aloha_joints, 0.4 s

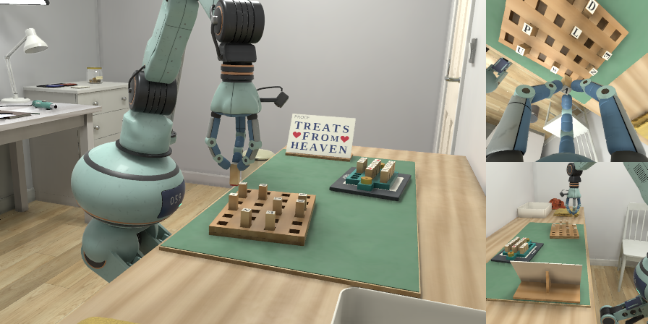R joints 48 24 83 9 65 31, 361 -394 131, 0 0 -100, 14 -99 0, 17, tips 0 -17 146, 14 8 146, -15 8 146. Torso joints 155. Base. Camera 652 -1195 345, -31 92 -24, 94 33 3
[0.834, 0.426, 1.454, 0.156, 1.131, 0.537, 0.12, 0.000, -0.017, 0.146, 0.014, 0.008, 0.146, -0.015, 0.008, 0.146, 0.155, 0.000, 0.000, 0.000]

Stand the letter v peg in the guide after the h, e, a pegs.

[0.667, 0.353, 1.526, 0.132, 1.111, 0.091, 0.02, 0.000, -0.015, 0.145, 0.011, 0.007, 0.145, -0.012, 0.007, 0.145, 0.155, 0.000, 0.000, 0.000]
